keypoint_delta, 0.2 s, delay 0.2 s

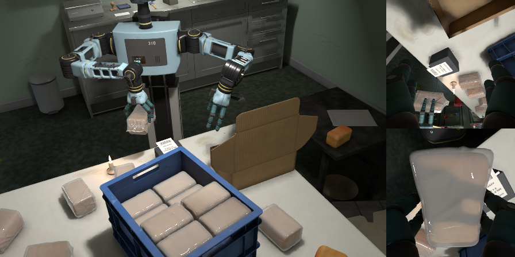R -283 857 1353, 0 100 0, 98 0 -22, 74, tips 19 -43 131, 19 47 131, -19 47 131, -19 -46 131. L 38 801 1233, -34 94 2, -5 0 -100, 112, tips 18 66 131, 19 -66 131, -19 -66 131, -19 66 131. Base. Camera 1064, -3 57 82, 100 6 0

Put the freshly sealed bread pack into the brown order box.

R502501497513499498484499504t500504500i500495500m500494500r500504500 L501502497500500501500499501t500500500m500500500r500500500 B541523578
